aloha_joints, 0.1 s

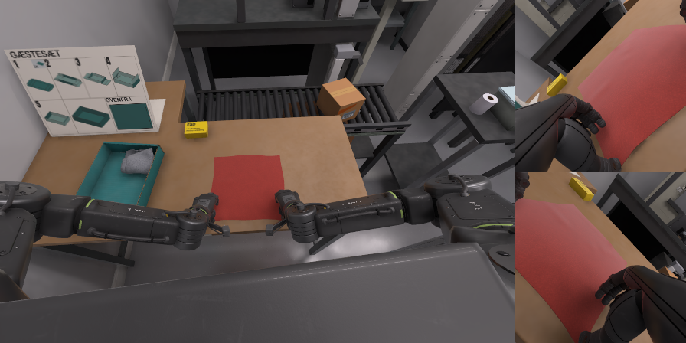R joints 40 45 -100 122 -6 -76 96, 344 -112 820, 3 0 -100, 100 6 3, 44, tips 13 9 104, 18 66 105, 4 65 105, -11 66 102, -23 67 92. L joints 58 40 -119 120 -2 -72 106, 359 101 821, 3 -1 -100, -99 14 -3, 42, tips 13 -11 104, 18 -66 105, 3 -65 105, -10 -66 102, -23 -68 92. Torso joints 818. Base. Head -7 60. Camera 119 -8 1471, 49 -6 -87, -12 -99 0
[1.015, 0.692, -2.070, 2.096, -0.032, -1.253, 1.848, 0.52, 0.013, -0.011, 0.104, 0.018, -0.066, 0.105, 0.003, -0.065, 0.105, -0.010, -0.066, 0.102, -0.023, -0.068, 0.092, 0.704, 0.777, -1.752, 2.130, -0.105, -1.322, 1.674, 0.54, 0.013, 0.009, 0.104, 0.018, 0.066, 0.105, 0.004, 0.065, 0.105, -0.011, 0.066, 0.102, -0.023, 0.067, 0.092, 0.818, 0.000, 0.000, 0.000, -0.119, 1.050]

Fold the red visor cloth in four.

[1.038, 0.689, -2.054, 2.086, 0.043, -1.233, 1.825, 0.51, 0.013, -0.012, 0.104, 0.018, -0.066, 0.105, 0.003, -0.066, 0.105, -0.010, -0.066, 0.102, -0.023, -0.067, 0.092, 0.722, 0.771, -1.730, 2.120, -0.036, -1.322, 1.658, 0.50, 0.012, 0.012, 0.104, 0.018, 0.066, 0.105, 0.004, 0.065, 0.105, -0.011, 0.066, 0.102, -0.023, 0.067, 0.092, 0.818, 0.000, 0.000, 0.000, -0.120, 1.050]
